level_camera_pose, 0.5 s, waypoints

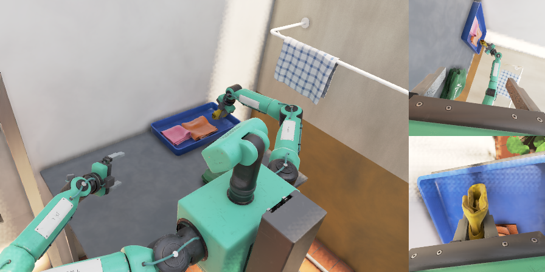R 179 1034 1558, -26 91 32, 58 41 -70, 20. L -239 848 864, 45 31 84, 10 -95 30, 110. Base. Camera 1100, 5 61 79, 100 -9 0
R545758640474591532558541430020 L440712466545531584510405530110 B500500500

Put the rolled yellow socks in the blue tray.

R545762640474591532558541430019
